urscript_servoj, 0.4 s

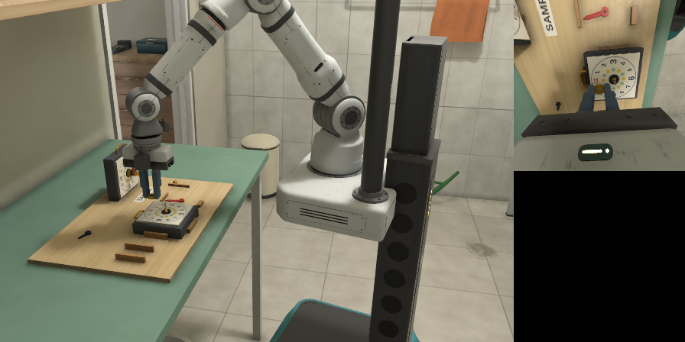R joints -50 32 104 0 45 -53, 403 403 97, 0 0 -100, -98 -22 0, 18. Torso joints 486. Camera -309 1289 626, 40 -83 -39, -90 -43 -1
servoj([-0.8643, 0.5510, 1.8094, 0.0040, 0.7787, -0.9299])
rq_move(214)
set_torso([0.486])

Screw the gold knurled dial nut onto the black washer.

servoj([-0.9040, 0.5146, 1.8953, 0.0036, 0.7320, -1.1444])
rq_move(255)
